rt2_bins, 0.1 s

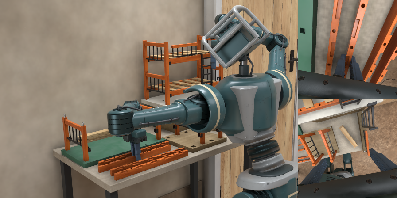R 328 -209 1121, -1 0 -100, 0 -100 0, 110. L 307 336 797, -9 0 -100, -100 0 9, 12. Base. Camera -951 1209 1406, 78 -59 -23, -61 -79 -4

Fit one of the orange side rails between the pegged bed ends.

0 128 128 128 128 128 128 0 128 128 128 128 128 128 254 128 128 128
